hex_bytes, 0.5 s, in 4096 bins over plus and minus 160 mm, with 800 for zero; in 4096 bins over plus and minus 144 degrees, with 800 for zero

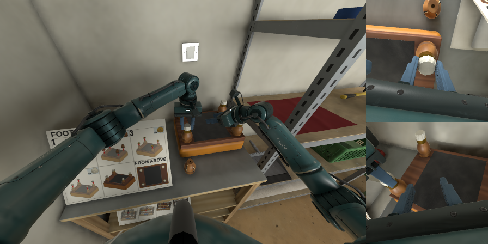R 139 351 462, -57 57 59, 72 0 69, 52. L 20 375 431, 0 100 0, -100 0 -3, 34. Base. Head 0 39. Camera 563, 0 63 78, 100 0 0

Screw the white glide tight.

8008008008008008008808038008027FE7FDB54CCF800800800800800
